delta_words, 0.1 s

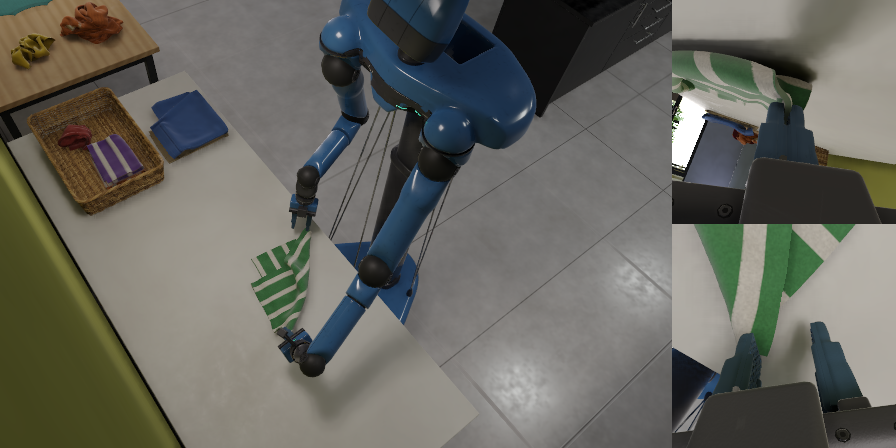R 7 1703 1124, -8 97 -24, -99 -5 14, 41. L -28 1696 704, -38 64 67, -78 18 -60, 3. Base. Camera 2554, 7 83 55, 100 -8 0

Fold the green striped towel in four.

R up 5 tipaway 0 L right 0 tipaway 0 close 2 B500500500
